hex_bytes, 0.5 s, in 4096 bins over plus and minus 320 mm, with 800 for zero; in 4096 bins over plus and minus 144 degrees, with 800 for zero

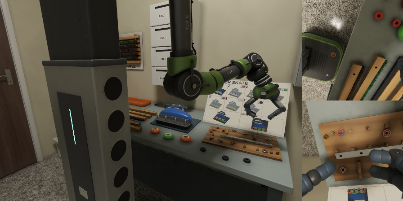R 464 266 657, 0 100 0, -83 0 56, 41, tips 0 -30 130, 12 28 131, -12 28 131. L -424 260 1061, 0 100 0, 36 0 93, 126, tips 0 75 145, 12 -74 147, -12 -74 147. Base. Camera 426, -1 26 97, 100 3 0

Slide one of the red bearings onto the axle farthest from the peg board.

6FC7AD8958007FF870DAE8008467E38007CE7EF8007CC7EF7FF802800800800800000800800800800800800800800800800800800
